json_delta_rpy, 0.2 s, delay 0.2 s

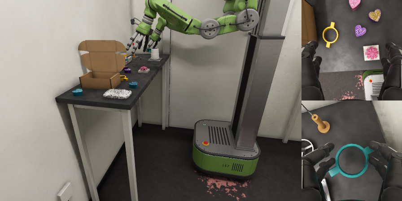R 663 -279 872, 54 -16 -83, -29 -96 0, 66, tips 18 -41 147, 18 41 147, -18 44 147, -18 -44 147. L 599 251 950, 42 5 -91, -14 -98 -11, 126, tips 18 74 147, 18 -74 147, -18 -74 147, -18 74 147. Base. Camera 274 1233 1115, 22 -87 -43, -97 -24 -3

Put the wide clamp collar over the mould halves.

{"right": {"position": {"x": -9.4, "y": 16.9, "z": 37.3}, "rotation": {"roll": 0.1, "pitch": 0.3, "yaw": -2.6}, "grip": 0.53, "middle": {"middle_x": 0.0, "middle_y": -1.3, "middle_z": -0.1}, "ring": {"ring_x": 0.0, "ring_y": 1.0, "ring_z": -1.0}}}
